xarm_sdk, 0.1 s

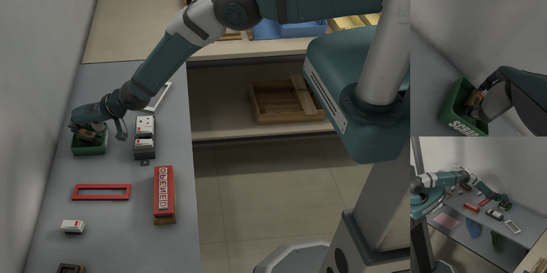R 362 688 40, 25 23 -94, 22 93 29, 24, tips 16 20 124, 14 73 125, 6 45 63. Base. Camera -433 466 779, 70 -10 -71, -16 -99 -2
arm.set_servo_cartesian([361.6, 688.1, 40.0, 162.9, 10.6, 163.4])
arm.set_gripper_position(209)
arm.move_thumb(16.3, 20.5, 124.3)
arm.move_index(13.9, 73.4, 125.1)
arm.move_middle(6.2, 44.7, 62.8)
base.move(0.0, 0.0, 0.0)

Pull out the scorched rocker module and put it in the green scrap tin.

arm.set_servo_cartesian([361.5, 688.3, 40.4, 162.9, 10.6, 163.4])
arm.set_gripper_position(212)
arm.move_thumb(15.6, 18.9, 123.8)
arm.move_index(15.8, 76.0, 125.2)
arm.move_middle(6.3, 44.7, 62.8)
base.move(-0.1, 0.0, 0.0)
